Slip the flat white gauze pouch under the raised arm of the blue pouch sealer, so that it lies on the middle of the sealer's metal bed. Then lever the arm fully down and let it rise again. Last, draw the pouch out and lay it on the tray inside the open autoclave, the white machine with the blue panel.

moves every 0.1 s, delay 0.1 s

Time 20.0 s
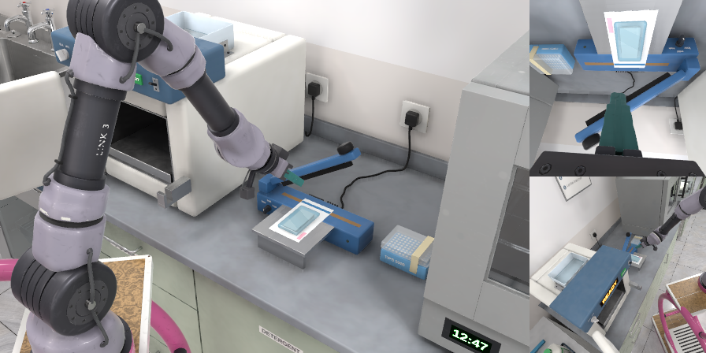C533 R518692532552569550430501571000e446568460

R481522491508492494500
R487514495505495495500
R494505498
R498500500501499499500
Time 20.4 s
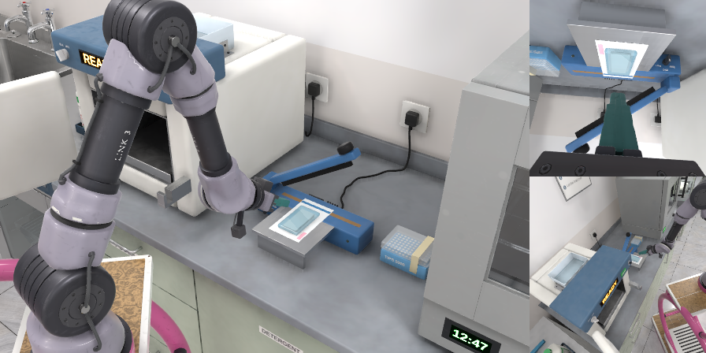C533 R511702528551558564422500562000e457573463

R500499500
hold
R500502501500500500540
R502508504500500500540
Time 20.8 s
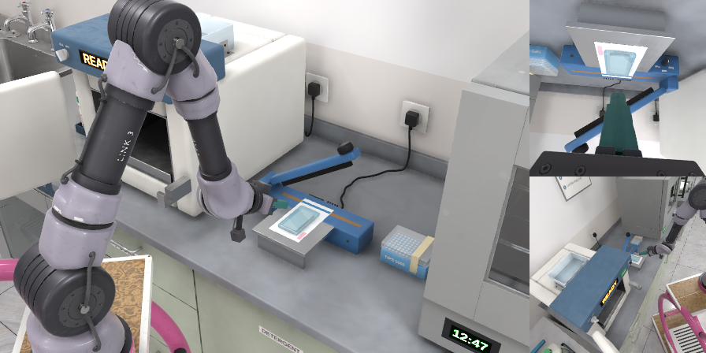C533 R510702528551557565421500562000e458573463

R504513506500500500540
R505515507500500500540
R504516507500500500540
R504516507500500500533
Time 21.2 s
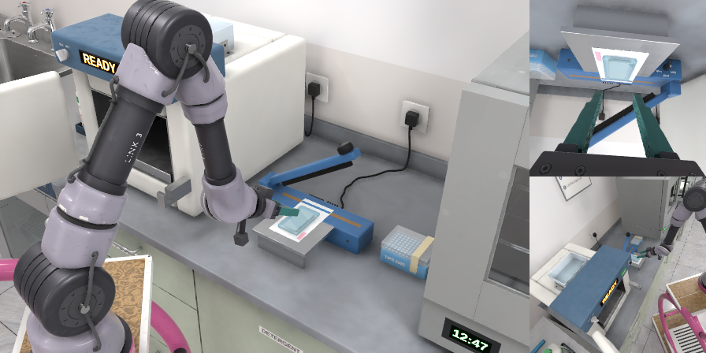C533 R512707530551557565421500562046e463578468

R505516506
R505515506
R504514506
R503513506
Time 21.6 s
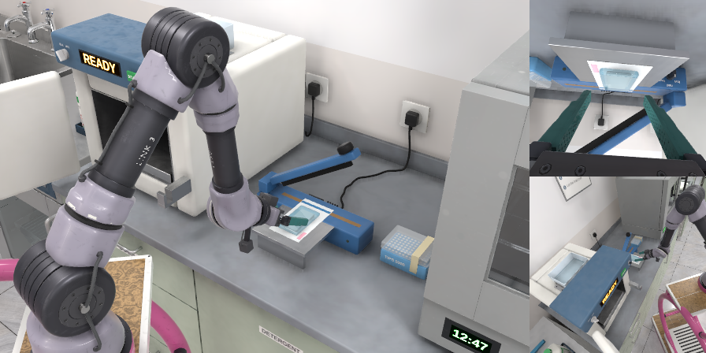C533 R514715533551557565421500562079e468584473

R503512505
R503511504
R502508503
hold
